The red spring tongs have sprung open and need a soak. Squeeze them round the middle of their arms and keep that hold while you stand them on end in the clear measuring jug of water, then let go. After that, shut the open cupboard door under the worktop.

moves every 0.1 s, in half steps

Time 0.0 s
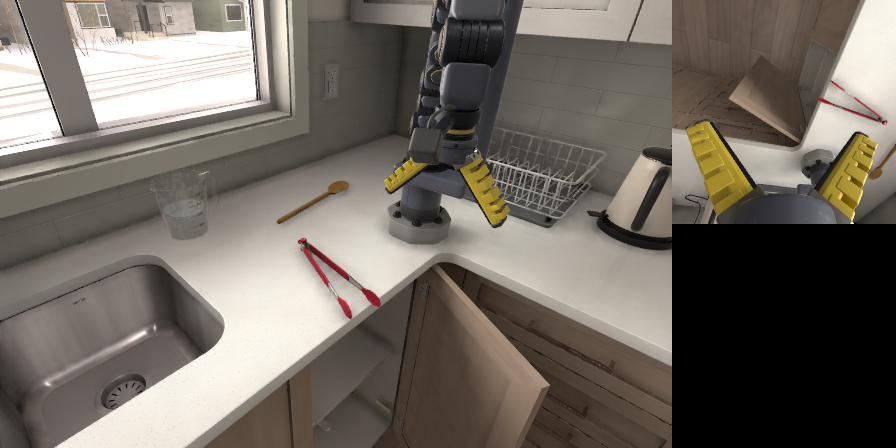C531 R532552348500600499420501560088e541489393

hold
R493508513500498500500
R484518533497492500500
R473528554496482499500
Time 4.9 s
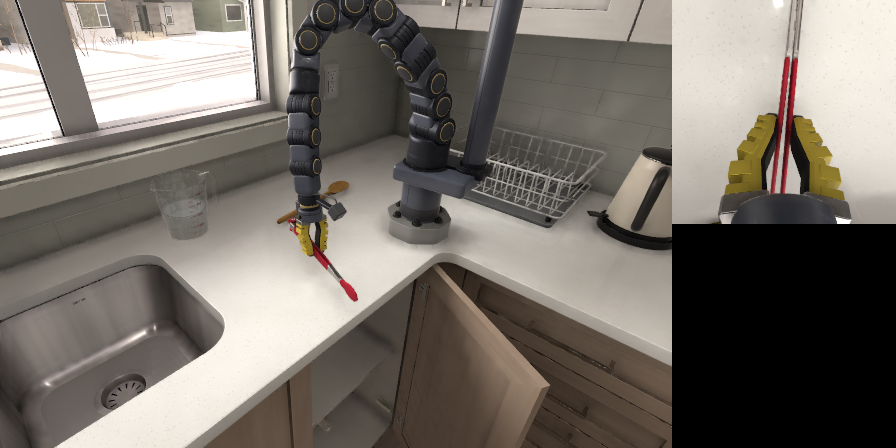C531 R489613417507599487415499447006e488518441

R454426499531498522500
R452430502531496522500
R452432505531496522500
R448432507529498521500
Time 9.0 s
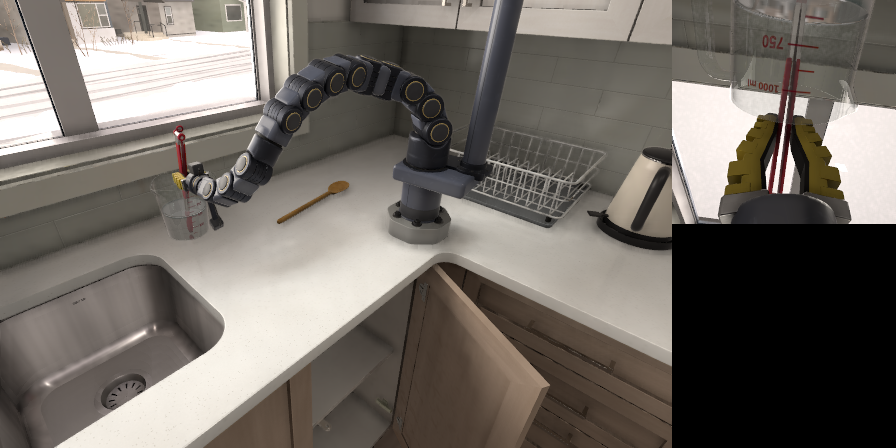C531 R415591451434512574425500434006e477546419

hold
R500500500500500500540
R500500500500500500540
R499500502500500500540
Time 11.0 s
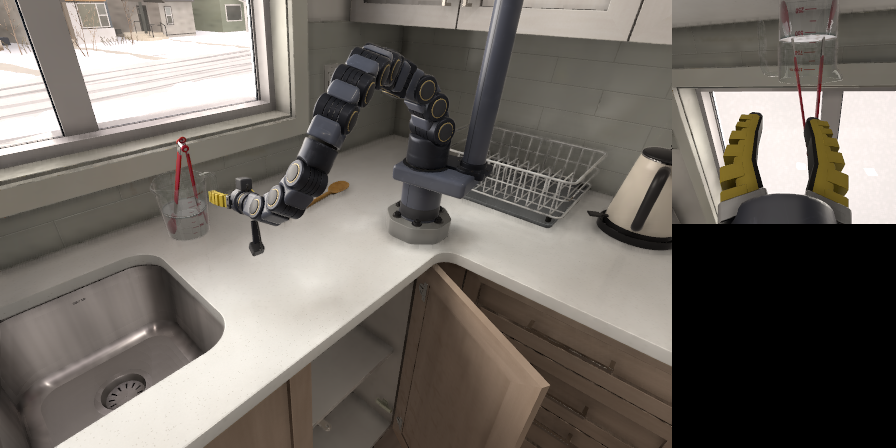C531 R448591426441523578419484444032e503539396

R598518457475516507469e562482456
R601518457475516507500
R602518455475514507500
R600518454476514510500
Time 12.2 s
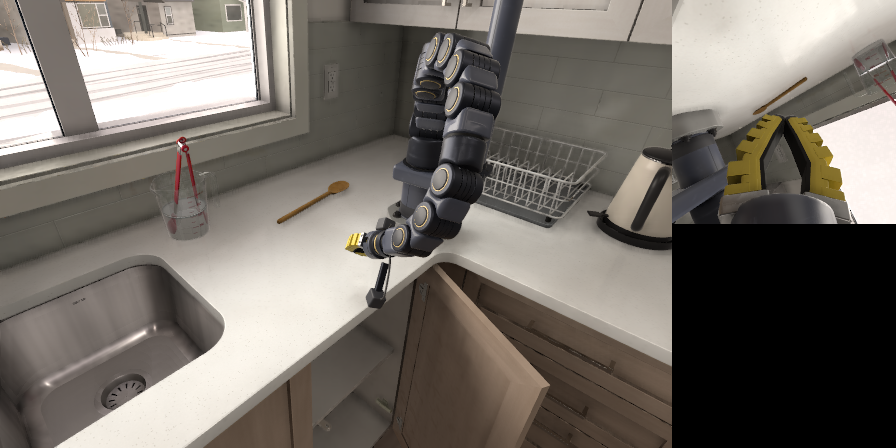C531 R515603397460558571414450492000e548531379

R600518454475514507500
R599518456475514507500
R599520458475514507500
R599520458477514508500
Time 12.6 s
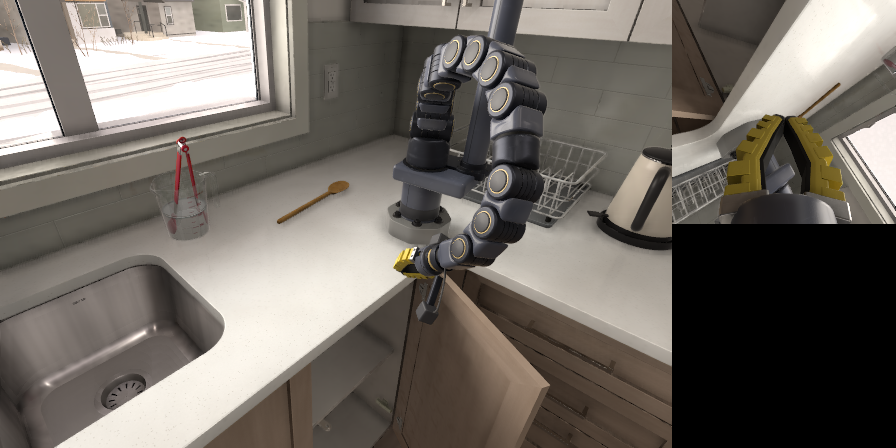C531 R537607388464569563417446511000e562530378

R600518454475514507500
R599518456475514507500
R599520458475514507500
R599520456475514507500
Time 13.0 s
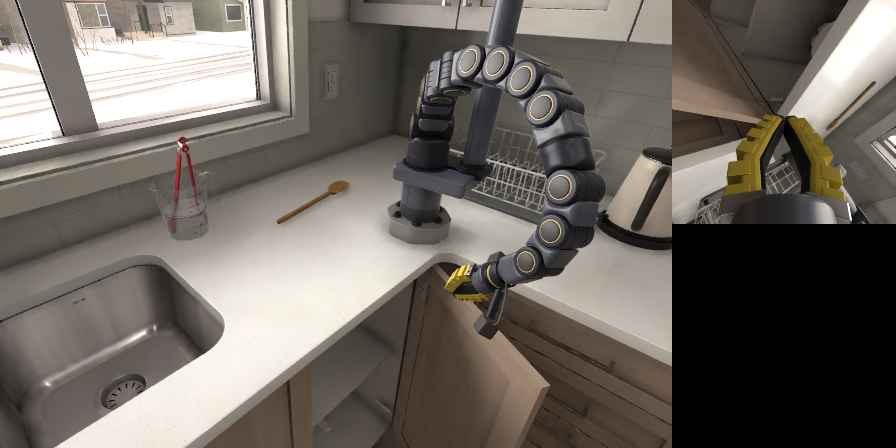C531 R560611378466577553422445530000e575532378

R599518456475514507500
R601518457475514507500
R599520458475514507500
R602518455475514507500
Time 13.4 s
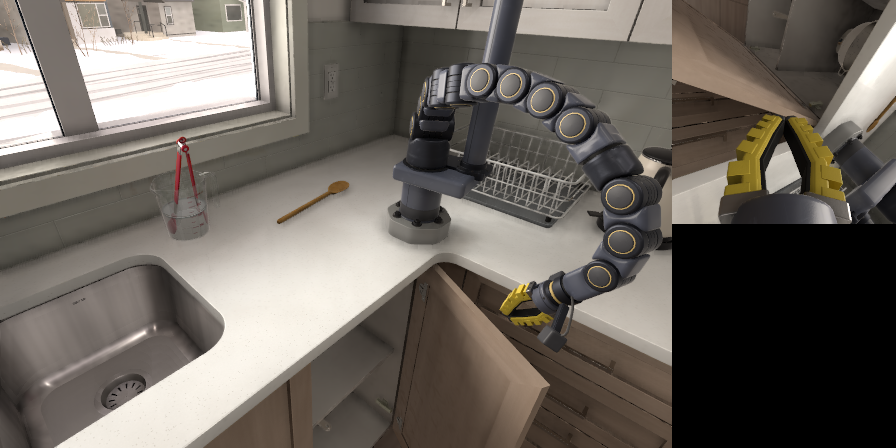C531 R582615368466584542430448548000e586538377

R601522457476514505500
R589532463482510504500
R569544473488506503500e543564492
R538546488e535546496
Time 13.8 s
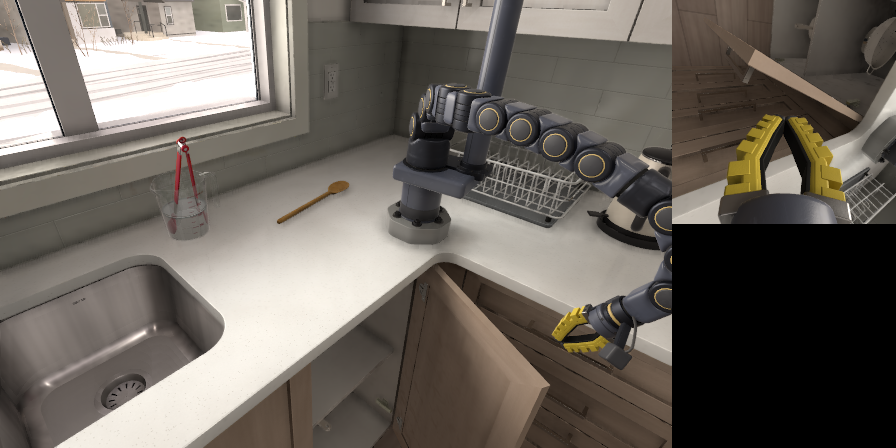C531 R601622360466588533436452560000e596550376

R512540501
R499522502
hold
hold
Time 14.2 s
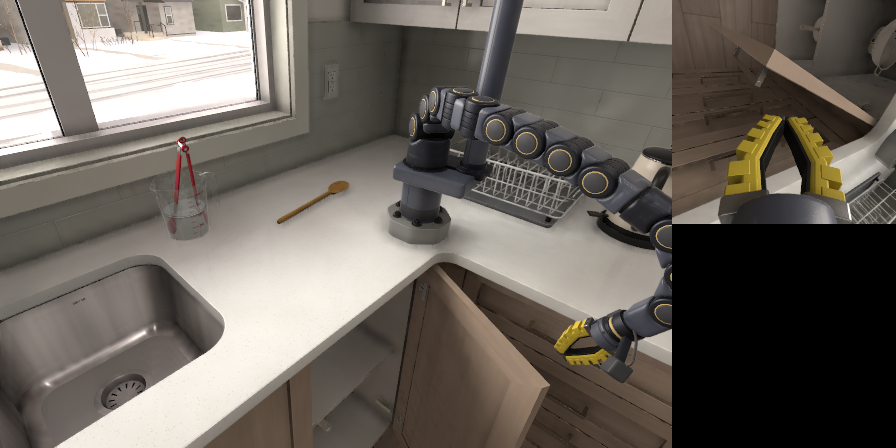C531 R602628360466588532436453561000e598555376

R500500500
R500504503
R499526509
R497550515
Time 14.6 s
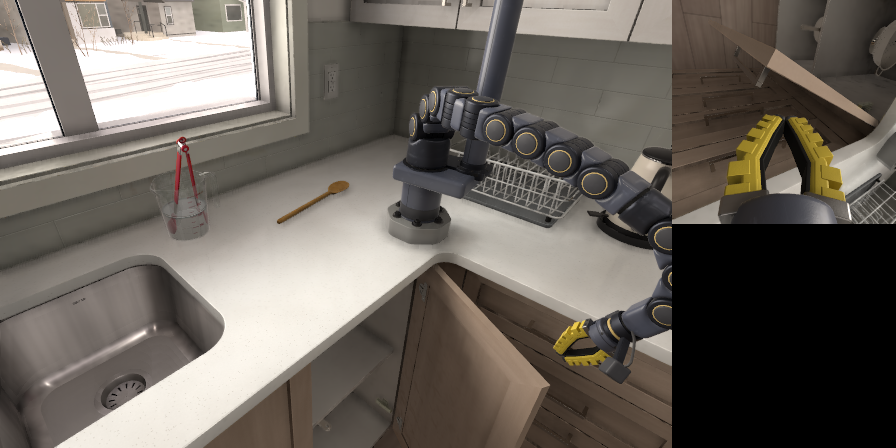C531 R602630361466588532436453561000e598556376

R490562517
R481558516
R468542506502500501500
R454524496504500505500
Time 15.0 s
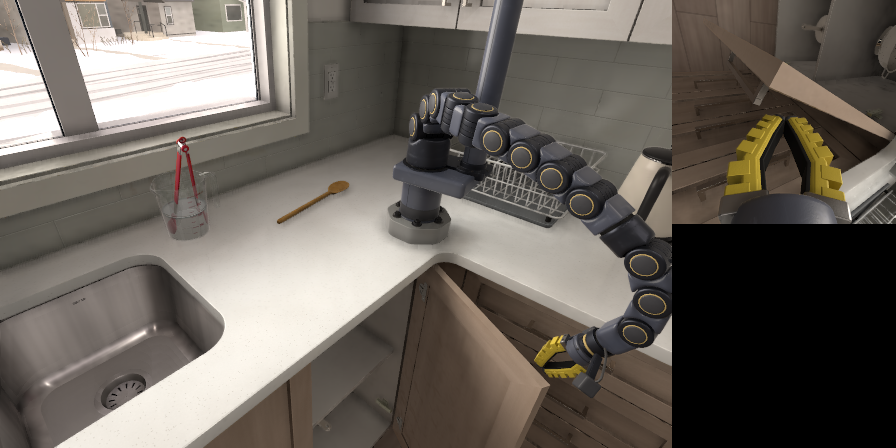C531 R598642364465588533436452560000e596564376

R444512492507498507500
R431510492511496513500
R418512500515492516500
R410516509519490519500
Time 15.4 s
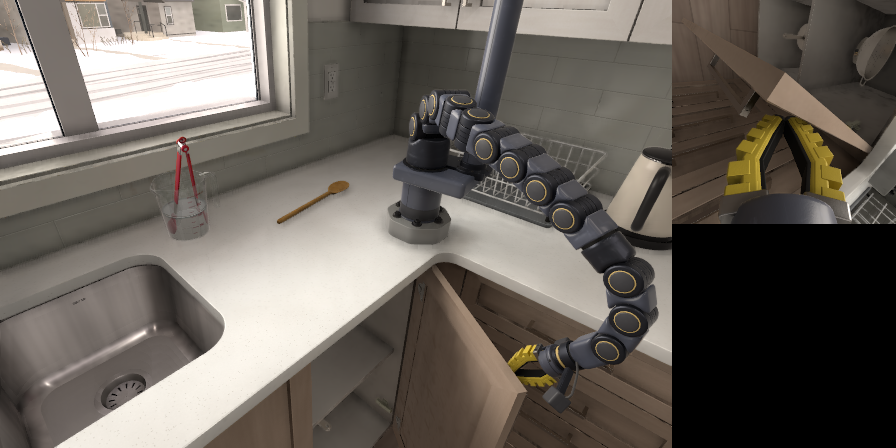C531 R583644363456581539439442554000e590569373

R404518517518488520500
R399518523518486523500
R401518534518486526500
R403518541518486526500
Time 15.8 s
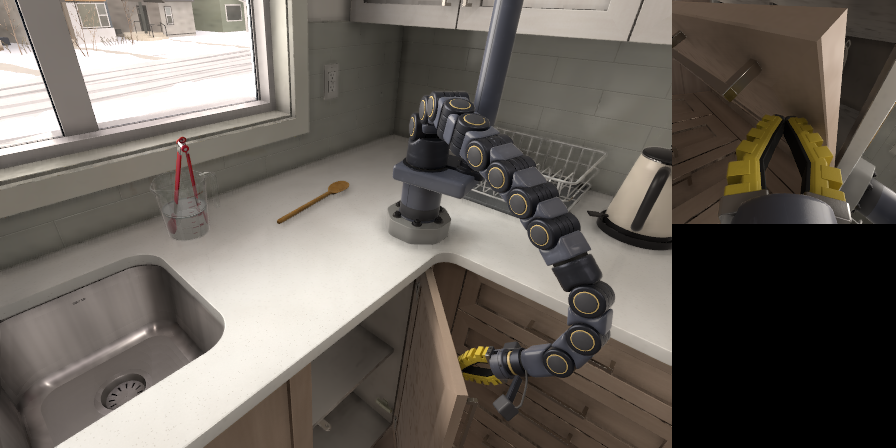C531 R564648367442569544445427541000e584576372

R407518543517486525500
R406520551516486526500
R412516550512488524500
R415512549511490518500
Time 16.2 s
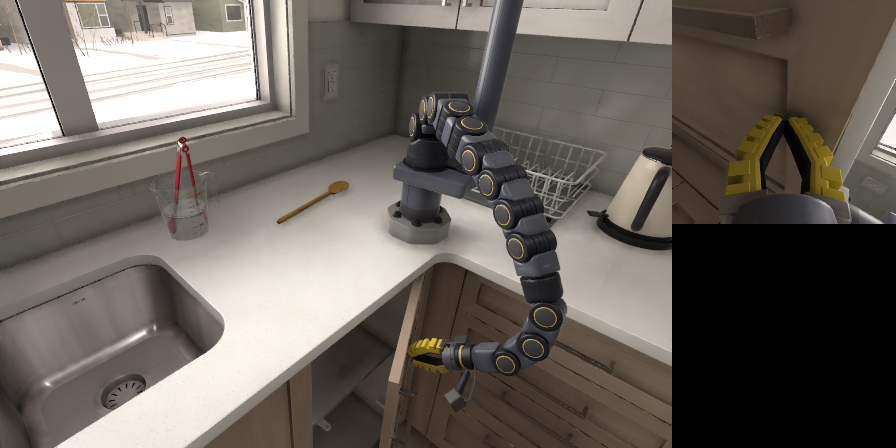C531 R541652379424548544459412524000e578584374

R422508547508494513500
R431504544504496508500
R441500537
R450500535
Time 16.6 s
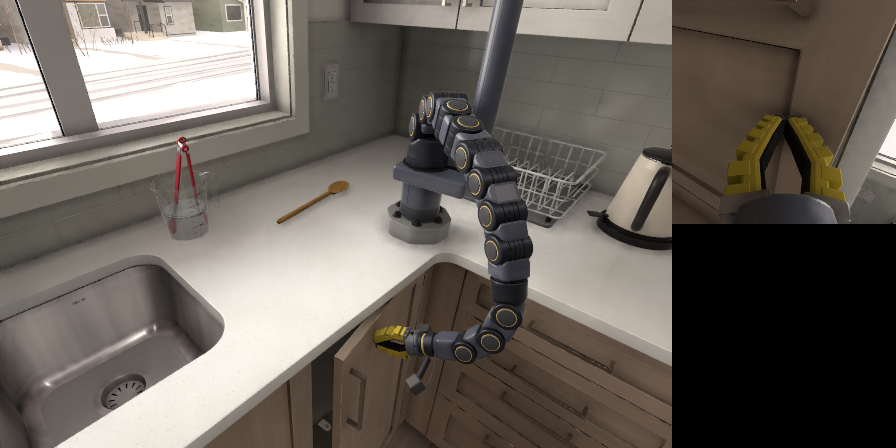C531 R527654387420541543464409519000e570586376

R462500529
R472500524
R480500518
R482498514
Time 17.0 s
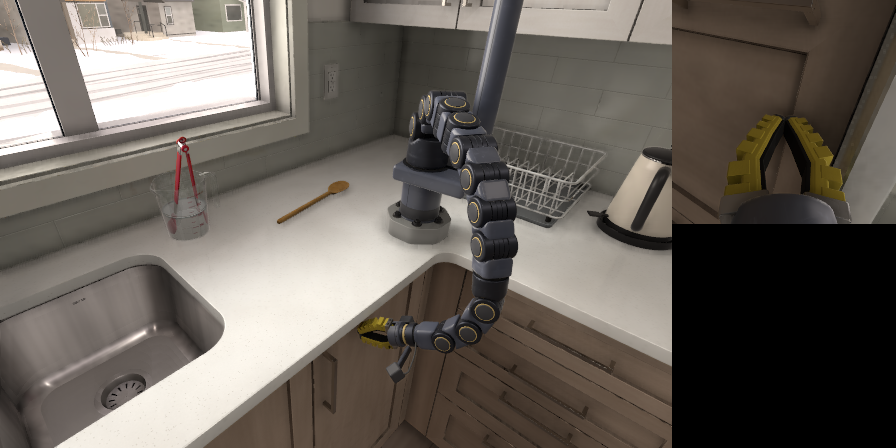C531 R519654394420541543464409520000e565585376

R489498509
hold
hold
R517498483
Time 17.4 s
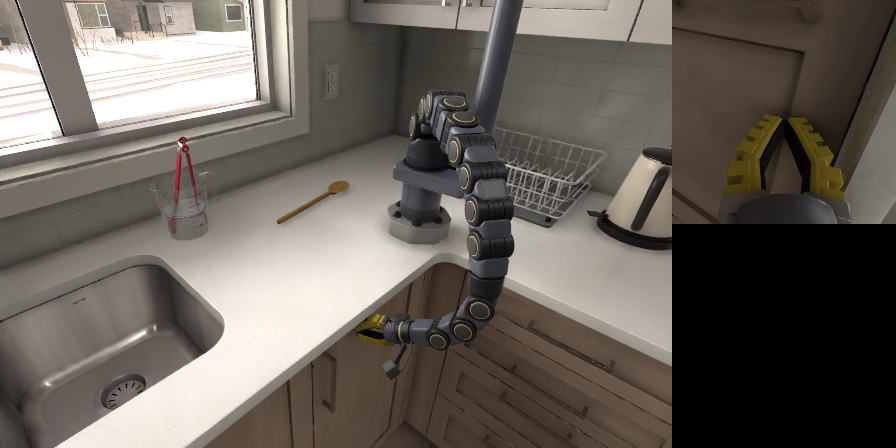C531 R517654395420541543464409520000e564585376

R537494463
R553490447
R562484441500500500540
R561474443502498501540
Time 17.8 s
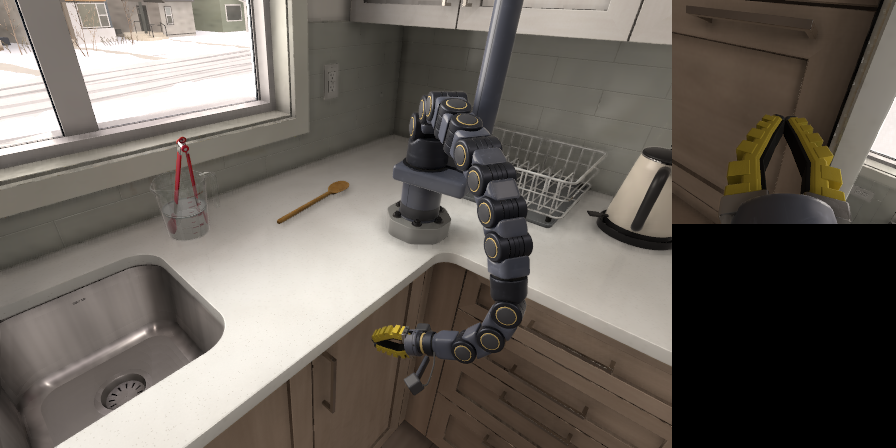C531 R528651384420541543464409519000e571584375

R556470447500498500540
R544472460500500500540
R526480474500500500540
R511490488500500500532
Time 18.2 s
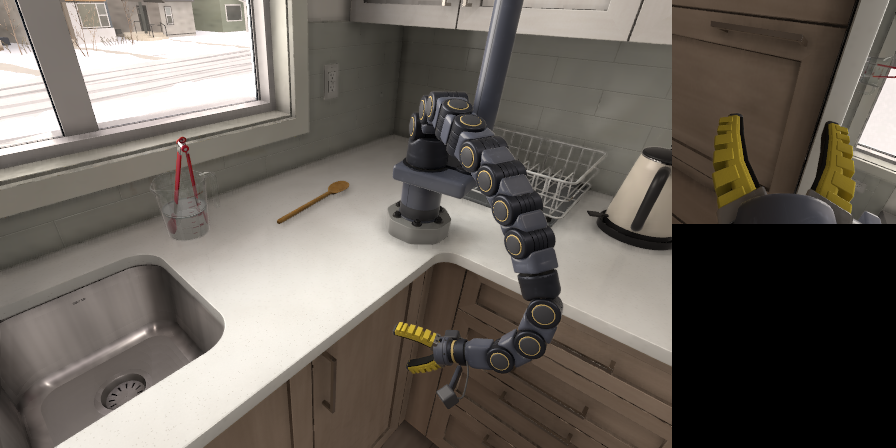C531 R537645375419541543464409519075e577581373

hold
hold
R500500500
hold
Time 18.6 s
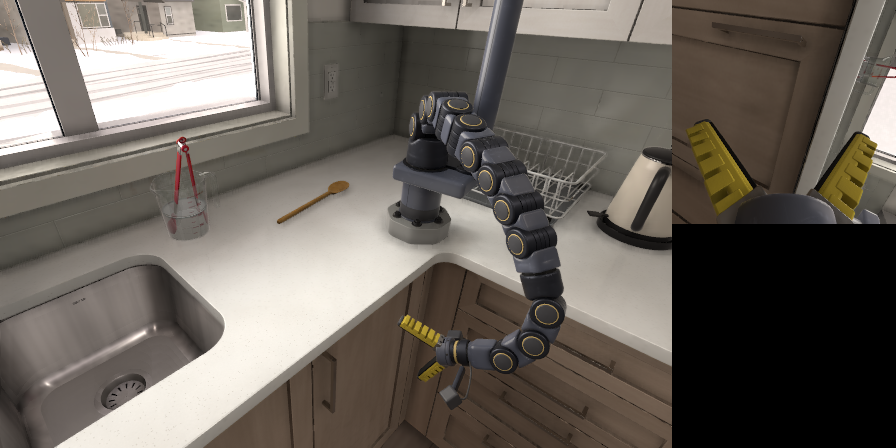C531 R538645375419541543464409519088e578581373

hold
hold
hold
hold
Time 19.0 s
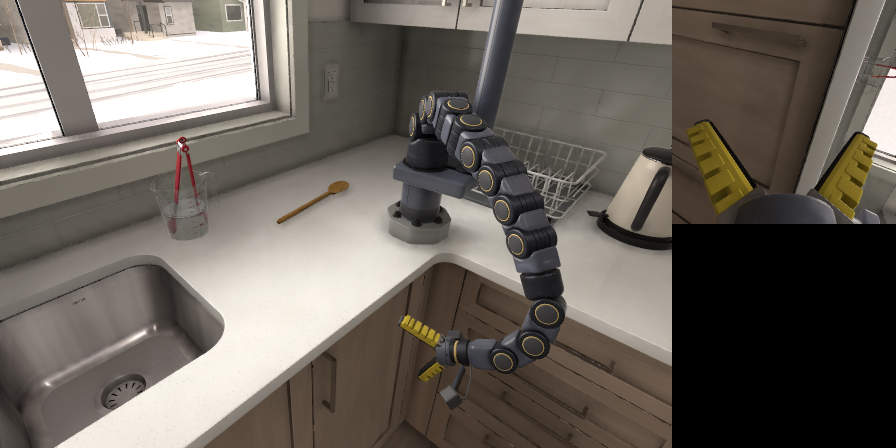C531 R538645375419541543464409519088e578581373

hold
hold
hold
hold
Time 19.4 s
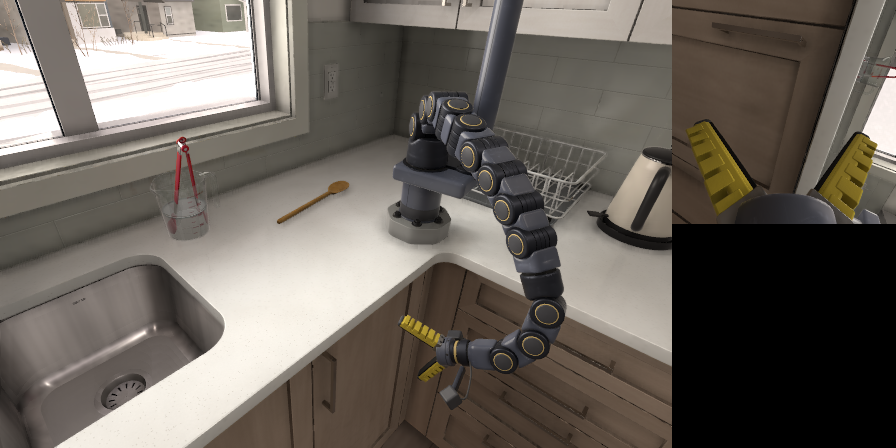C531 R538645375419541543464409519088e578581373

hold
hold
hold
hold
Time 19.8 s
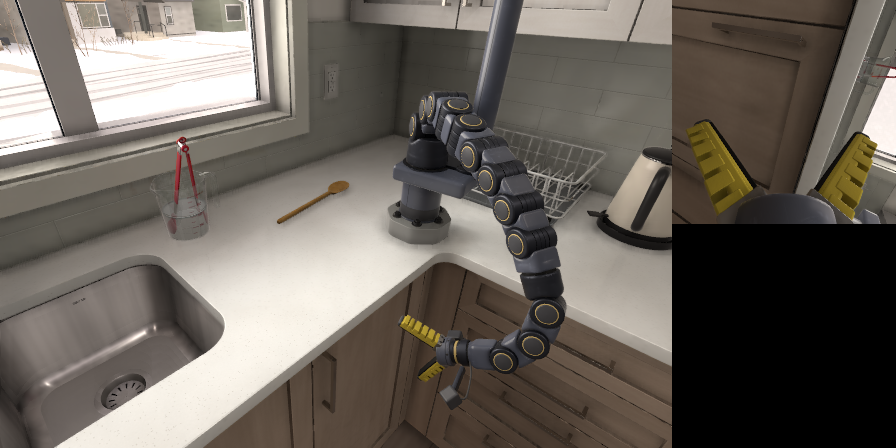C531 R538645375419541543464409519088e578581373

done
